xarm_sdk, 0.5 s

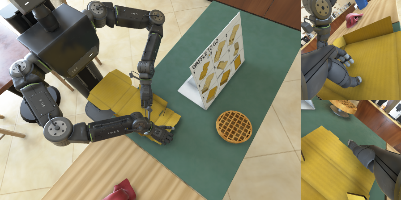R 638 -28 11, -2 17 -99, 99 14 0, 0, tips 54 80 67, 20 68 88, 4 71 93, -11 66 89, -27 58 77. L 455 44 20, 2 -24 -97, -65 73 -20, 37, tips 15 -15 104, 18 -65 105, 3 -65 105, -11 -65 102, -23 -67 92. Base. Camera 751 -170 826, -31 28 -91, 79 60 -8
right.set_servo_cartesian([638.3, -27.6, 10.8, -180.0, -9.9, 98.0])
right.set_gripper_position(0)
right.move_thumb(53.8, 80.1, 66.8)
right.move_index(19.6, 68.0, 88.4)
right.move_middle(3.9, 70.6, 93.3)
right.move_ring(-11.2, 66.1, 88.9)
right.move_little(-26.7, 57.7, 76.7)
left.set_servo_cartesian([454.5, 44.1, 19.5, -168.3, -8.1, -140.1])
left.set_gripper_position(393)
left.move_thumb(14.7, -14.7, 104.0)
left.move_index(17.9, -64.7, 105.1)
left.move_middle(3.5, -64.5, 105.0)
left.move_ring(-10.8, -65.2, 102.3)
left.move_little(-23.0, -66.8, 91.9)
base.move(0.0, 0.0, 0.0)

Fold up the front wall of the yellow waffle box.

right.set_servo_cartesian([619.5, -26.6, 38.0, -184.9, -10.0, 98.1])
right.move_thumb(54.0, 80.4, 67.1)
right.move_index(19.6, 68.6, 89.1)
right.move_middle(3.9, 70.5, 93.2)
right.move_ring(-11.1, 65.9, 89.0)
right.move_little(-26.6, 57.0, 76.1)
left.set_servo_cartesian([454.7, 43.8, 13.8, -168.0, -8.1, -140.2])
left.set_gripper_position(411)
left.move_thumb(8.6, -12.7, 104.6)
left.move_index(17.9, -64.8, 105.1)
left.move_middle(3.5, -64.7, 105.0)
left.move_ring(-10.8, -65.0, 102.3)
left.move_little(-22.9, -66.7, 91.9)
